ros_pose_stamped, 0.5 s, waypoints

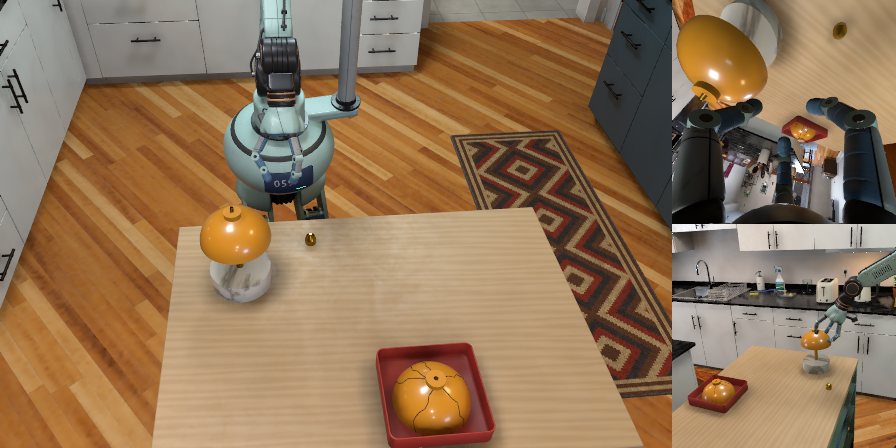R 402 -62 248, 48 -9 -87, 18 98 0, 57, tips 0 -36 146, 32 19 146, -31 18 146. Base. Camera 1434 -214 1115, -69 18 -70, 24 97 1
pose: {position: {x: 0.4017, y: -0.0619, z: 0.2484}, orientation: {x: 0.086, y: 0.964, z: -0.024, w: 0.250}}
gripper: {position: 0.0568}
thumb: {thumb_x: 0.0000, thumb_y: -0.0363, thumb_z: 0.1463}
index: {index_x: 0.0319, index_y: 0.0188, index_z: 0.1465}
middle: {middle_x: -0.0309, middle_y: 0.0182, middle_z: 0.1462}
base: {forward: 0.0000, left: 0.0000, turn_left: 0.000}

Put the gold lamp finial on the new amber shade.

pose: {position: {x: 0.3826, y: -0.0196, z: 0.1484}, orientation: {x: -0.139, y: 0.986, z: -0.016, w: 0.086}}
gripper: {position: 0.0561}
thumb: {thumb_x: 0.0000, thumb_y: -0.0366, thumb_z: 0.1462}
index: {index_x: 0.0324, index_y: 0.0187, index_z: 0.1464}
middle: {middle_x: -0.0307, middle_y: 0.0179, middle_z: 0.1461}
